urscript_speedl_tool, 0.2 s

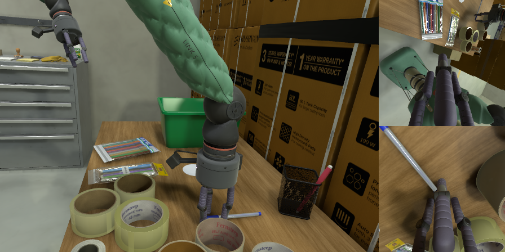R 73 348 435, 1 100 0, 22 0 -98, 38. L -362 85 842, 45 76 -47, 75 -61 -27, 34. Camera 361, 2 32 95, 100 -7 0

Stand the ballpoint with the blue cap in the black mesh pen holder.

speedl(in_tool([-0.001, 0.003, 0.002, 0.00, 0.00, 0.00]), a=5) # right
rq_move(254) # right
speedl(in_tool([0.000, 0.000, 0.000, 0.00, 0.00, 0.00]), a=5) # left
rq_move(171) # left
